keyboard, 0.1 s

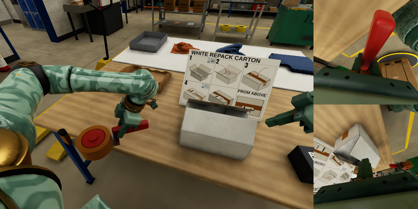R 341 339 309, -44 83 35, -61 0 -79, 0. L -134 440 356, -45 88 -13, 29 1 -96, 22. Base. Head 38 41. Camera 574, 0 66 75, 100 0 0

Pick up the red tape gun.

L> x22 B 0 -18 1.5
